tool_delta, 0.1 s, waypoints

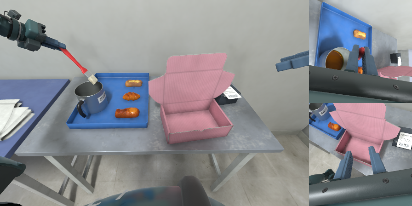R 330 155 316, -51 64 57, 75 1 66, 34. L -394 208 576, 50 61 61, 83 -54 -13, 10. Base. Camera 530, 0 68 74, 100 0 0

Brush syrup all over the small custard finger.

R499499501 L496493489500499500490 B500499500
